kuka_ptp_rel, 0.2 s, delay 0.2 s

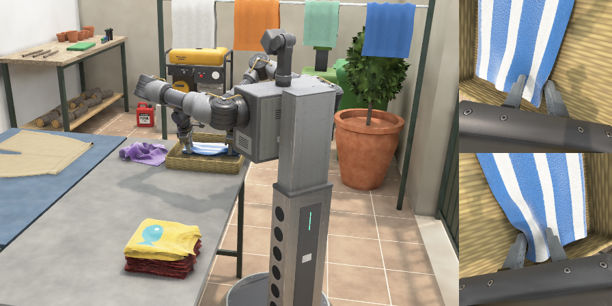R joints 105 -14 -122 106 -70 -9 160, 465 -12 46, 35 -17 -92, 68 -63 37, 34. L joints 100 30 -122 101 -40 -3 31, 578 158 45, 23 -31 -92, -74 57 -37, 34. Torso joints 690. Base. Camera -1481 1128 923, 80 -47 -37, -50 -87 1

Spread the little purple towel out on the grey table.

R: PTP_REL {A1 0.67, A2 1.28, A3 1.49, A4 1.11, A5 0.73, A6 0.87, A7 -0.71}
R: GRIP(44.9)
L: PTP_REL {A1 1.29, A2 -0.63, A3 -0.05, A4 -0.02, A5 -2.18, A6 1.90, A7 0.92}
L: GRIP(42.7)
